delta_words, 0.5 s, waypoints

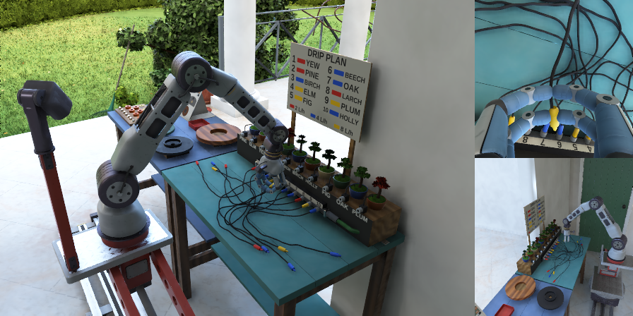R 123 802 1297, -5 100 5, -76 -7 65, 0, tips 18 -8 131, 18 5 131, -18 11 129, -18 -11 129. Base. Camera 915, 0 46 89, 100 0 0

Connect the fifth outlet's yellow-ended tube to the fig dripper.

R right 129 up 19 near 50 tipnear 3 cw 16 tipright 3t500515489i500476481m500478485r500522485 B500500500
